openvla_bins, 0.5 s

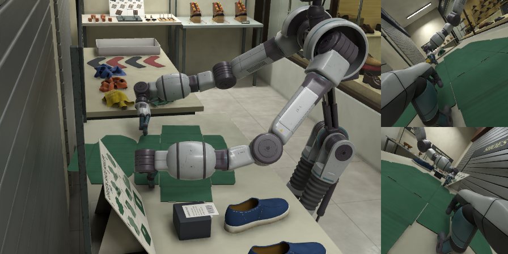R -230 37 2350, -1 100 3, 6 3 -100, 36, tips 23 19 140, 23 97 142, 9 54 93. L -157 210 1930, -4 74 68, 3 68 -74, 36, tips 23 -19 140, 23 -96 141, 8 -54 93. Base. Camera 945, 3 -93 -38

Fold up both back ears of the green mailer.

128 128 125 128 128 128 76 128 129 127 128 128 128 128 128 128 127 126 130 128 128 128 75 129 127 128 128 128 128 128 128 128 128 128 128
